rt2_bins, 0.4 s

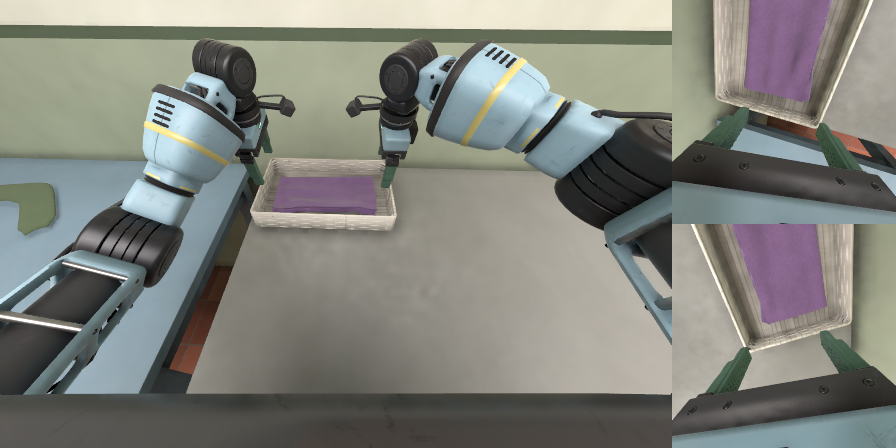R 653 -116 159, 17 0 -99, 99 -4 17, 97. L 660 176 161, 18 -1 -98, -98 4 -18, 94. Base. Head 0 50. Camera 200 0 483, 64 0 -77, 0 -100 0

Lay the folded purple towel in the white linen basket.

0 98 108 152 126 120 128 31 100 133 154 128 120 129 27 128 128 128 128 128
